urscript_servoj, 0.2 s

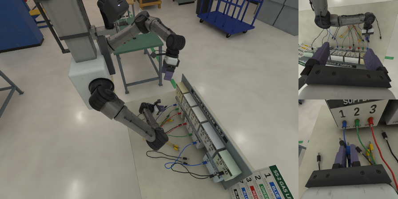R joints 44 31 -104 115 -25 -82 -80, 411 -72 96, 87 11 -48, 12 -99 0, 14. L joints 117 -2 -97 80 140 -79 64, 401 -165 524, -34 -21 -92, 17 94 -28, 94. Torso joints 511. Base. Camera 175 -768 1033, 13 66 -74, 96 -26 -6
servoj([0.7736, 0.5486, -1.8113, 2.0091, -0.4422, -1.4359, -1.3894]) # right
rq_move(217) # right
servoj([2.0394, -0.0431, -1.6970, 1.3899, 2.4486, -1.3769, 1.1204]) # left
rq_move(0) # left
set_torso([0.511])
set_base([0.000, 0.000, 0.0000])

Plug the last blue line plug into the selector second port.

servoj([0.8045, 0.6829, -1.8039, 2.0458, -0.4362, -1.3574, -1.3585]) # right
rq_move(255) # right
servoj([2.0396, -0.0441, -1.6969, 1.3885, 2.4487, -1.3780, 1.1200]) # left
set_base([0.000, 0.000, -0.0001])
